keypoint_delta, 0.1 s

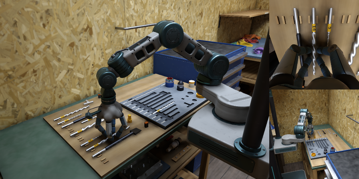R -115 533 707, 1 100 0, 4 0 100, 30, tips 0 -25 158, 25 0 158, 0 24 157, -24 0 158. Base. Camera 567, -1 42 91, 100 3 0

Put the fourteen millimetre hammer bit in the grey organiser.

R500504500500499500500499500t500499500i501500500m500500500r500500500 B500500500
